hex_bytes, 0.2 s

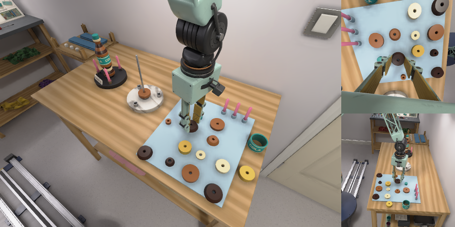R 63 499 378, 0 100 0, -74 0 -68, 48. Camera 567, -2 76 64, 100 3 0

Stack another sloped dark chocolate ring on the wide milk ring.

72881167E800800800BEF
